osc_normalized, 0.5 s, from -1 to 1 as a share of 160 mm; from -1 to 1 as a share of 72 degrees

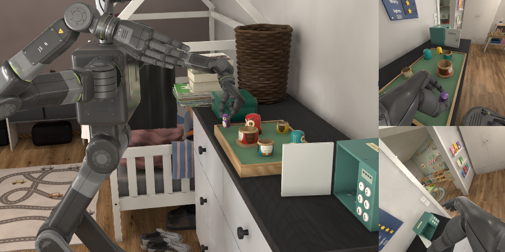R 264 -480 491, 79 48 -37, 49 -87 -9, 96, tips 15 -12 123, 21 106 124, 4 106 125, -13 107 122, -28 104 102. L 386 215 102, -34 -44 -83, -80 60 1, 10, tips 15 -29 124, 15 -62 125, 7 -45 62, -10 -42 56, -22 -42 51. Camera 386 -1653 675, -7 95 -31, 100 7 -3

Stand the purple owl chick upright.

[0.000, 0.002, 0.001, 0.000, 0.000, 0.000, -1.00, 0.000, 0.000, 0.000, 0.000, 0.000, 0.000, 0.000, 0.000, 0.000, 0.000, 0.000, 0.000, 0.000, 0.000, 0.000, 0.028, 0.023, -0.035, -0.116, 0.074, 0.124, 1.00, 0.000, 0.000, 0.000, 0.000, 0.000, 0.000, 0.000, 0.000, 0.000, 0.000, 0.000, 0.000, 0.000, 0.000, 0.000]
